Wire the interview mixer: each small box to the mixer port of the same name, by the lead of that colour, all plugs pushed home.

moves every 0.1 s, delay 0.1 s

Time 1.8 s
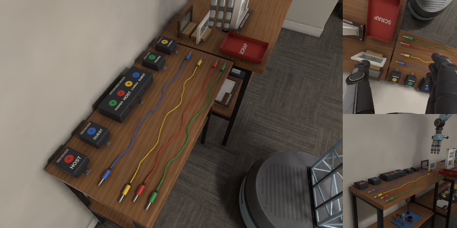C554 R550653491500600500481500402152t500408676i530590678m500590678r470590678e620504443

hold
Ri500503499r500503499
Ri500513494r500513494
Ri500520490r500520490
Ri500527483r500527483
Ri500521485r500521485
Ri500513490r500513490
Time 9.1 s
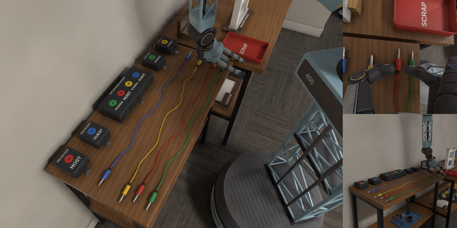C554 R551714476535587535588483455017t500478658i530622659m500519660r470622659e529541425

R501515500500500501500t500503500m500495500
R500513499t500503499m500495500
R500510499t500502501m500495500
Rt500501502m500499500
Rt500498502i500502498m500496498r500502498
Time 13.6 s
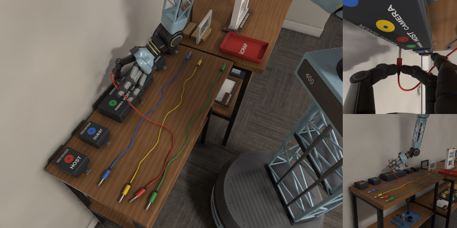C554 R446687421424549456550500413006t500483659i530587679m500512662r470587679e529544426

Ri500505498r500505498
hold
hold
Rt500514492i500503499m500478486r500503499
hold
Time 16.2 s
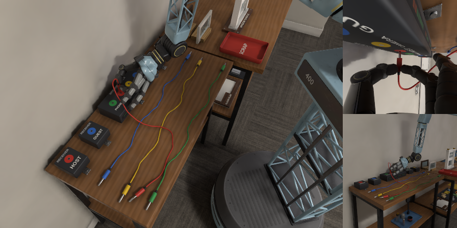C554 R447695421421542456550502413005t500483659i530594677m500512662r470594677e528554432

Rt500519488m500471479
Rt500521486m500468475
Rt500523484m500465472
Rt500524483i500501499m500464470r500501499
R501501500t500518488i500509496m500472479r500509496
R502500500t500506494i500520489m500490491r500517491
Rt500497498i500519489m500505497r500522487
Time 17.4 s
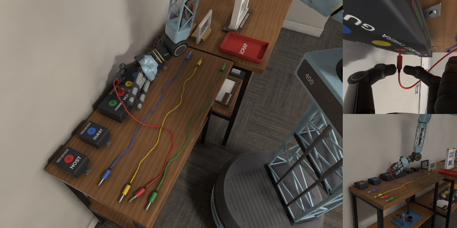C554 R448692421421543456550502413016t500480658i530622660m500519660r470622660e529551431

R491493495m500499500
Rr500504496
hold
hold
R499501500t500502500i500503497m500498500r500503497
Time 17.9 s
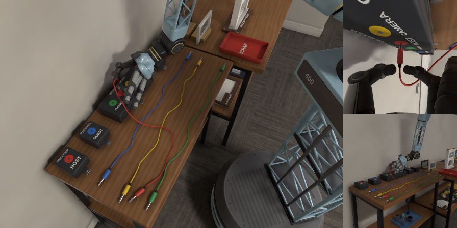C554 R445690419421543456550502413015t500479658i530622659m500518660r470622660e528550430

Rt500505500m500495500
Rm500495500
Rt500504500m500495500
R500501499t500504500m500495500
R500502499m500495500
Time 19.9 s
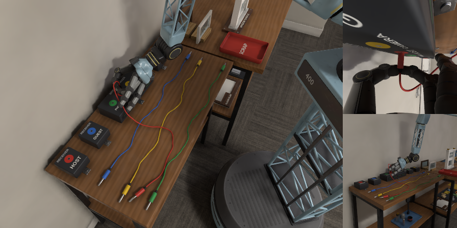C554 R443696419421543456550502413000t500489655i530598675m500505659r470602673e526556430

Rr500496502
R507505502t500514491i500505497m500477481r500503498
R507501502t500499498i500512493m500497494r500516490
R507500502t500487502i500518489m500516501r500521486
R507498503t500485503i500522486m500520502r500516489
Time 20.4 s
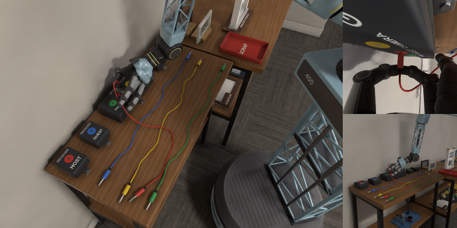C554 R443696419422543455550502414000t500488656i530604671m500505658r470608669e526555429

R510491505t500485502i500518488m500520502r500512491
R511481506t500491501m500510501r500507494
R522468512503499498500t500498500m500502500r500505496e516464501
R534459519506498495500i500502498m500498500r500502498
R543460527512497491500
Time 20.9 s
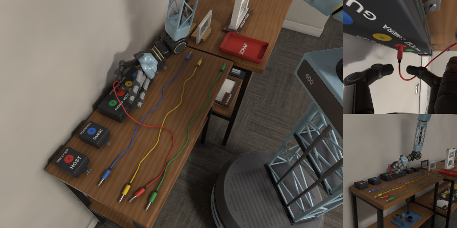C554 R451687423422545457550503414029t500473658i530623659m500525660r470625657e533541430

R546470531517495486500
R544482535520494484500
R542493538521494483500
R538502538521494483500
R534506536522494482500
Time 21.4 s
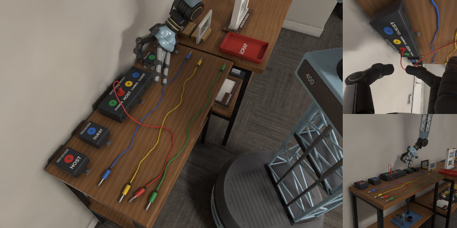C554 R474676441439573469560517422026t500474658i530623659m500524660r470624657e539520417

R533509535522494482500
R532509534522495482500
R532511534522495482500
R531511534522495482500
R531511534521495481500
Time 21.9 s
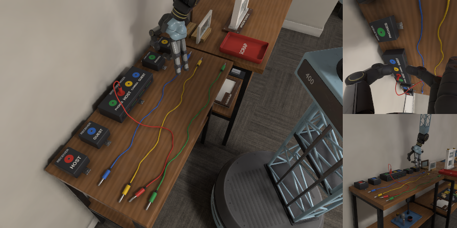C554 R491682459466594496573524437026t500474658i530623659m500524660r470624657e534517405

R532511535520495480500
R531513535517495479500
R531514535515495477500e458545459
R528516533512496478500e462549468
R525519530511497480500e467552475
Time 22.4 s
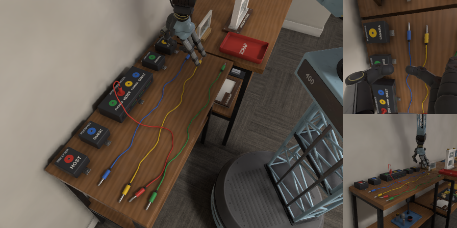C554 R508688478499597523586513451026t500474658i530623659m500524660r470624657e518533389

R524523528510497482500e468559475
R518529521509497484500
R512534515508497486500
R507534509507498490500
R504530504504499494500
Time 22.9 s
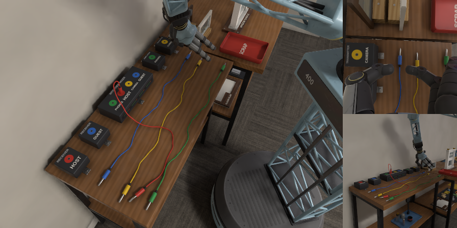C554 R518702489523590537590495456026t500474658i530623659m500524660r470624657e505563379

R501520502
R500510500501499499500
hold
hold
hold
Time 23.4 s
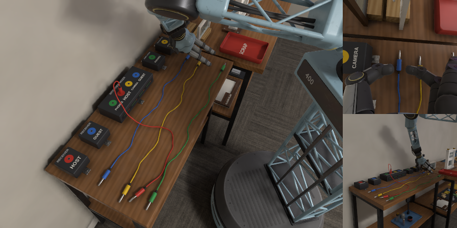C554 R518709490526588540590493457026t500474658i530623659m500524660r470624657e503570377

hold
R501506500t500503500i500502498m500497500
R502511499t500504500m500495500
R502516499t500504500m500495500
R500515500t500504500m500495500
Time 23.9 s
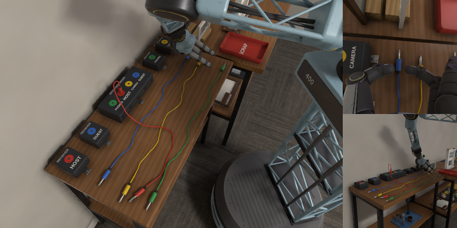C554 R519712490526588540590493457020t500476658i530622659m500520660r470624657e503573378

R500515500t500503500m500495500
R500513500t500503500m500495500
R500508500t500504500m500495500
Rm500495500
Rt500503501m500499500
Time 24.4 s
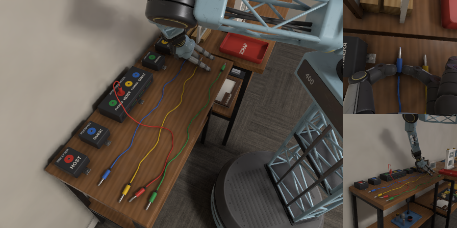C554 R519717490526588540590493456009t500481657i530622660m500513660r470625656e503576379

R501503499500500500500t500500499m500497498r500499502
Rt500503498i500499500m500493496r500496504
Rt500505497i500495504m500488493r500493506
R501503499i500493506
Rt500507497i500494504m500488494r500493506
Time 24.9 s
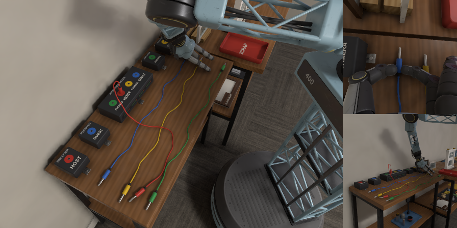C554 R519717490526588540590493456007t500482657i530616665m500512659r470624657e503576379

Ri500495503r500493506
Ri500495503
R500501499t500509495i500493504m500485491r500493506
R498493496t500517491m500474482r500492506
R496481493500500502500t500523486i500495503m500466473
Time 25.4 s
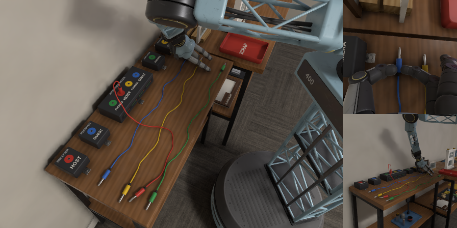C554 R519716489526588539590492457006t500482657i530605671m500512660r470621661e503576378

R492464489495503507500t500523485i500494503m500466472r500492506e506460497
R491451486490505511500t500521486i500493503m500467475r500492505e511447502
R489449483486507514500t500520487i500494503m500468476r500492505e513448503
R487455480484507516500t500522485i500495502m500465472r500492505e516451510
R485461478483508517500t500524483m500464469r500492505e522447521
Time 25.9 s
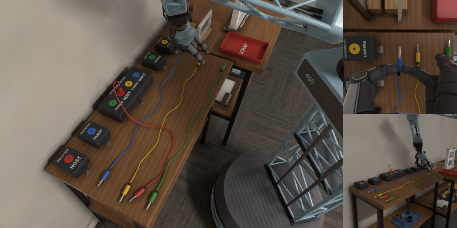C554 R513695481511597522586501449006t500483658i530597675m500512661r470608669e508552378

R483467475482508518500r500492505
R481472471481508519500r500492504
R479478468481508519500r500492504
R478485466480509519500
R478491466480509519500
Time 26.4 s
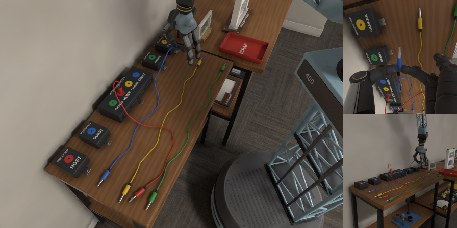C554 R503682465481598491576509435006t500483658i530594676m500512661r470596675e521530393

R477493466480508520500
R476495465481508520500
R472497466481508520500
R467500467480508520500
R461504474480508520500
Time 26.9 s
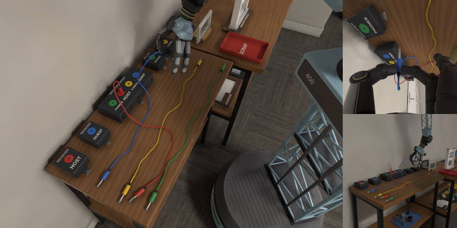C554 R488680447448579467562508422006t500483658i530595676m500512661r470595676e529527409

R454509484481509520500
R450513495483508519500
R452516506485506516500
R460516513490505511500
R470513513495503506500
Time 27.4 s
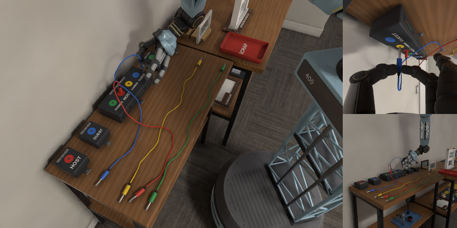C554 R463686446425550457550500413006t500483658i530595676m500512661r470595676e527546425

R481508508
R491503504
R498501502t500523484i500499500m500464471r500499500
Rt500520487i500496502m500468476r500495502
Rt500517489i500492503m500472480r500492503
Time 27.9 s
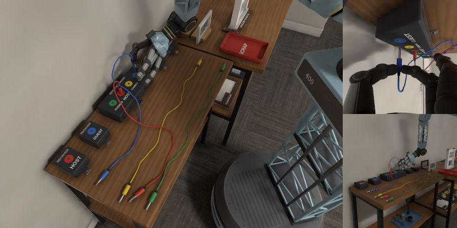C554 R460688447424549457550500413006t500483658i530593677m500512661r470593677e527550427

Rt500514492m500477485r500492503
Rt500512493i500498501m500480487r500498501
R501501500499500501500i500503499r500503499
R502505501499500503500i500505498r500505498
R502509502498500504500
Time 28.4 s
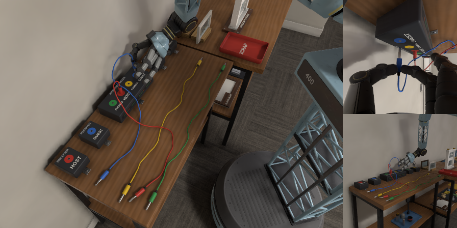C554 R460689447423548457549500413006t500483658i530590678m500512661r470590678e527551428

R501508501i500504499r500504499
R500507499
R500504499
R500504500
R500503500
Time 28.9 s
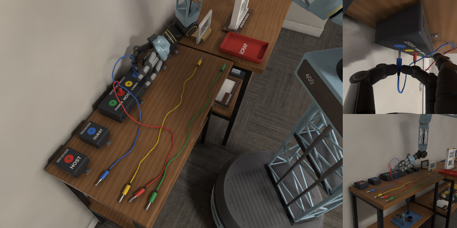C554 R460692448422545456550500413006t500482658i530594677m500512661r470594677e527556430

R500504499
R500504499
R501504500
hold
hold
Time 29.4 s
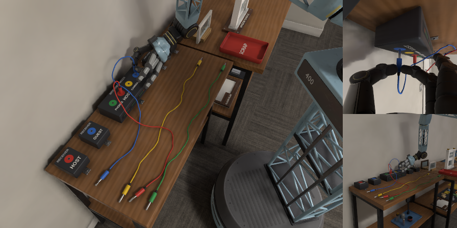C554 R460694447422545456550500413006t500482658i530594677m500512661r470594677e526557431

hold
R500502500
R500505500
hold
R500502500
Rt500514491i500500499m500477484r500500499
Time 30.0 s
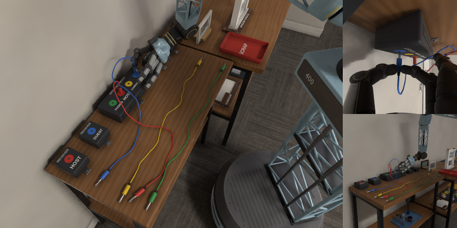C554 R460695447422545456550500413006t500482658i530594677m500512661r470594677e526558431

Rt500516490m500474481
R500502500t500519488m500470478
Rt500521486m500468474
Rt500523484m500465471
Rt500524483m500464469
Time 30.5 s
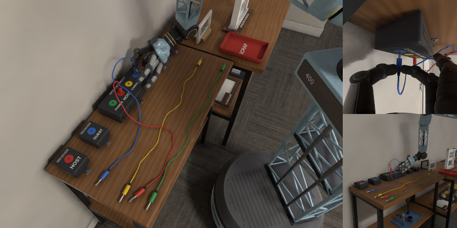C554 R460695447422545456550500413006t500483658i530594676m500512661r470594676e526559431

hold
hold
R500505500
R500510500
R500513500
R500513500
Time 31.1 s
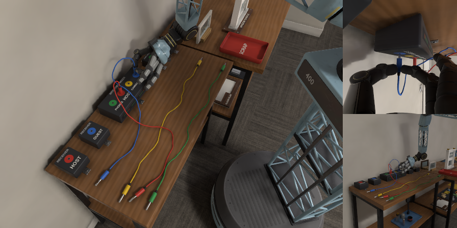C554 R460697447422545456550500413006t500483658i530594676m500512661r470594676e526561432

R500514499500500499500
R500512500
hold
hold
R499507499
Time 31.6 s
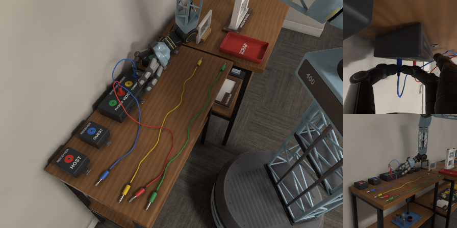C554 R460700448423545456550500413006t500483658i530594676m500512661r470594676e526563432

hold
hold
R499505498
R499506498
hold
R499507498
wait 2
R500504499t500513492m500479487
R500502499t500500499m500499500
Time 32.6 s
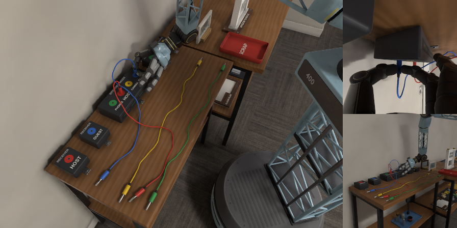C554 R461701448423545456550500413006t500483658i530594676m500512661r470594676e526563432

R500500499t500499500m500501500
R501498500
R505490502t500499500m500502500
R512480506t500498500i500502499m500502500r500502499
R525467513501499499500t500495500i500504498m500505500r500504498
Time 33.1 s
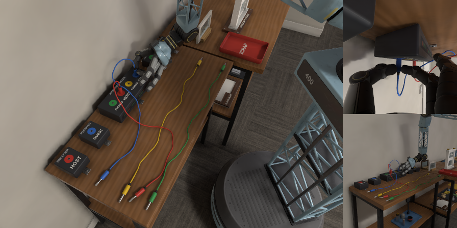C554 R463697449423546456550500413009t500481658i530594676m500513661r470594676e527560432

R536458516502497498500t500493500i500514493m500509500r500516491
R538456502503495496500t500493499i500522488m500509499r500520489
R533461480503494495500t500496499i500519488r500516490
R519474455504493494500t500499500i500514489r500514490
R508485440504492493500i500509493
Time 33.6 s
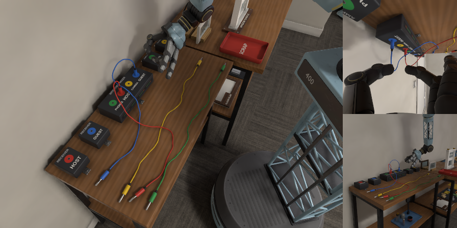C554 R479678445429553454556502417026t500474658i530618662m500523660r470616663e531537425

R499492431505491492500i500506495r500507495
R497494430505490492500i500503498r500504497
R496495430506490491500i500501499
R496496431506490491500r500501499
R495496431506490491500
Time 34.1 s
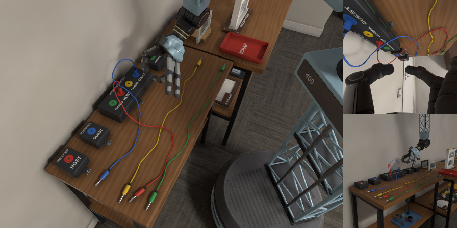C554 R479675410445567450568501427026t500474658i530624657m500523660r470624657e527523398

R494497432506490491500
R493500433506490490500
R491504432506490490500
R488508433507491491500
R486511434507491492500
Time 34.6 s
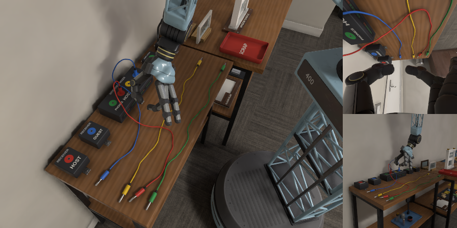C554 R476676375466580450579497439026t500474658i530624657m500523660r470624657e527515371

R485514435506491492500
R483517436506491491500
R482519437506491492500
R483521437505492493500
R484527440505493493500
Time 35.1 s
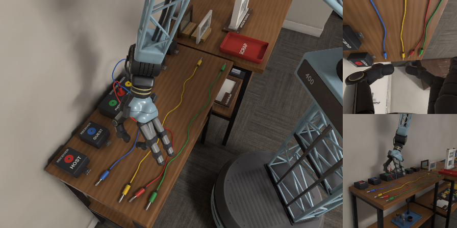C554 R469686341485588455587490452026t500474658i530624657m500523660r470624657e523521345

R485533446505493494500
R489539459504494495500
R493541474503496496500
R497535489
R499527497500499500500
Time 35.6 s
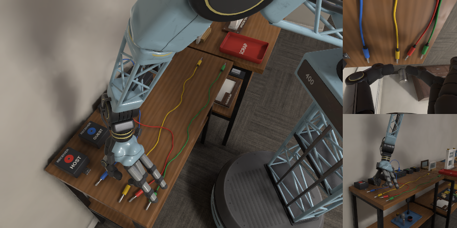C554 R464705323497592461590485460026t500474658i530624657m500523660r470624657e517539329

R500514501
hold
hold
hold
hold
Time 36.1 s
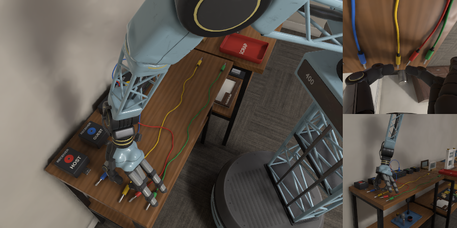C554 R464708323497592460590486460026t500474658i530624657m500523660r470625657e515542330

R501506501t500502500m500498500
R502512501t500505500m500495500
R502516501
R501516500t500504500m500495500
R501515500t500503500m500495500
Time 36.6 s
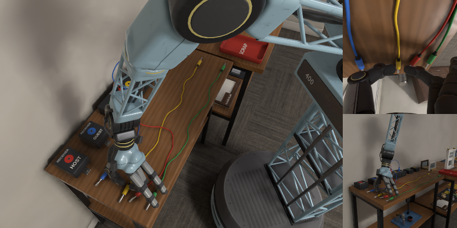C554 R465714323497592460590486460016t500479658i530624657m500518660r470624657e513546330

R500513500t500503500m500495500
R499507501t500504499m500495500
Rt500503500m500495500
Rt500503501m500501500
R501502500t500500499i500499501m500496498r500499501
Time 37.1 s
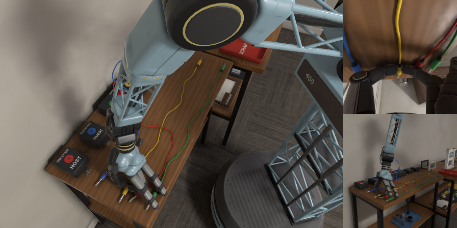C554 R464717323497592460591486460008t500483657i530624657m500514661r470625657e512549331

Rt500502498i500493506m500491495r500493506
Rt500500499m500494497
Rt500502500i500492506m500495498r500492506
Ri500493505m500494498r500493505
Rt500503499i500493505m500494497r500493505
